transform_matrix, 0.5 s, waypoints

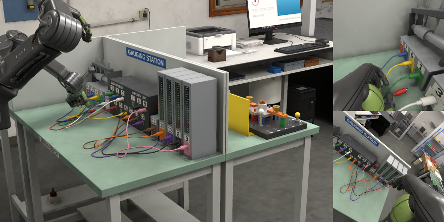R 302 -166 440, 0 0 -100, 100 0 0, 96, tips 15 -12 123, 21 106 124, 4 106 125, -13 107 122, -28 104 102. L 560 360 35, 50 9 -86, 13 -99 -2, 7, tips 17 -31 106, 18 -63 108, 7 -43 74, -10 -40 66, -21 -39 59. Base. Camera -270 -1660 710, 50 81 -31, 84 -54 -3
right matrix: 0.001 1.000 -0.001 0.302 1.000 -0.001 -0.001 -0.166 -0.001 -0.001 -1.000 0.440; gripper: 0.096; thumb: 0.015 -0.012 0.123; index: 0.021 0.106 0.124; middle: 0.004 0.106 0.125; ring: -0.013 0.107 0.122; little: -0.028 0.104 0.102
left matrix: 0.855 0.133 0.502 0.560 0.104 -0.991 0.087 0.360 0.509 -0.022 -0.861 0.035; gripper: 0.007; thumb: 0.017 -0.031 0.106; index: 0.018 -0.063 0.108; middle: 0.007 -0.043 0.074; ring: -0.010 -0.040 0.066; little: -0.021 -0.039 0.059
base: 0.000 0.000 0.000

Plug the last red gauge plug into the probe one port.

right matrix: 0.001 1.000 -0.001 0.302 1.000 -0.001 0.000 -0.166 0.000 -0.001 -1.000 0.440
left matrix: 0.860 0.133 0.494 0.570 0.096 -0.990 0.100 0.355 0.502 -0.038 -0.864 0.036; thumb: 0.017 -0.031 0.107; index: 0.017 -0.063 0.107; middle: 0.006 -0.044 0.074; ring: -0.010 -0.040 0.065; little: -0.022 -0.039 0.059
